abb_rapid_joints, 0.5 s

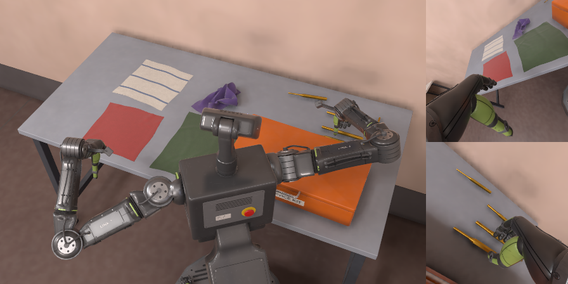R joints 45 111 -62 112 71 -48 55, 340 -564 76, -5 5 -100, 80 -60 -7, 35, tips 15 22 124, 21 72 125, 4 73 125, -12 73 122, -27 75 109. L joints 120 111 -80 129 106 -89 2, 269 400 232, 0 0 -100, -94 35 0, 96, tips 15 12 123, 21 -106 124, 4 -106 125, -13 -107 122, -28 -104 102. Torso joints 337. Base. Camera -917 248 1562, 66 -15 -74, -24 -97 -2
T_ROB_R: MoveAbsJ [45.0,110.6,-61.6,111.9,70.9,-48.2,55.0], vmax, fine, tool0;
T_ROB_R: g_MoveTo 35.5;
T_ROB_R: Set_thumb [15.3,21.8,124.1];
T_ROB_R: Set_index [21.0,71.9,125.4];
T_ROB_R: Set_middle [4.1,72.6,125.4];
T_ROB_R: Set_ring [-12.4,72.7,121.8];
T_ROB_R: Set_little [-27.3,74.8,109.3];
T_ROB_L: MoveAbsJ [120.4,111.0,-80.1,128.8,106.2,-89.5,1.5], vmax, fine, tool0;
T_ROB_L: g_MoveTo 96.0;
T_ROB_L: Set_thumb [15.1,12.0,123.1];
T_ROB_L: Set_index [21.1,-105.7,124.2];
T_ROB_L: Set_middle [4.0,-106.2,125.3];
T_ROB_L: Set_ring [-12.6,-106.9,121.5];
T_ROB_L: Set_little [-28.1,-104.4,102.2];
Set_torso [337.1];
Set_base [0.0,0.0,0.0];

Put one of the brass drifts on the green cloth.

T_ROB_R: MoveAbsJ [44.1,109.4,-63.8,111.8,67.2,-46.5,58.8], vmax, fine, tool0;
T_ROB_R: g_MoveTo 36.0;
T_ROB_R: Set_thumb [15.3,21.5,124.2];
T_ROB_R: Set_index [21.0,71.8,125.5];
T_ROB_R: Set_middle [4.1,72.7,125.3];
T_ROB_R: Set_ring [-12.5,73.1,121.8];
T_ROB_R: Set_little [-27.2,75.3,109.4];
Set_base [0.1,0.3,0.0];
